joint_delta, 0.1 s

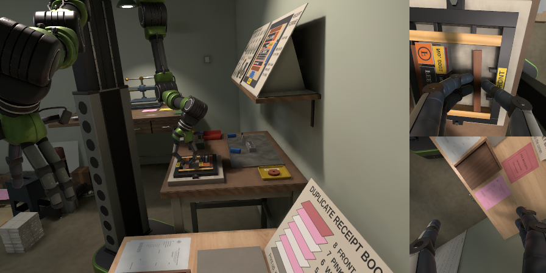R joints 42 64 23 -28 -116 -47, 530 -683 272, 0 0 -100, 100 0 0, 126, tips 0 -75 146, 12 74 147, -12 74 147. L joints -32 5 84 33 -106 64, 385 -32 50, 6 1 -100, -88 -47 -6, 13, tips 0 15 145, 12 -16 145, -12 -14 146. Torso joints 747. Base. Camera 1013 -891 473, -50 82 -29, 86 50 -7

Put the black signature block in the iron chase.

L500498527504479515499t500501500i500502500m500500500 B500500500
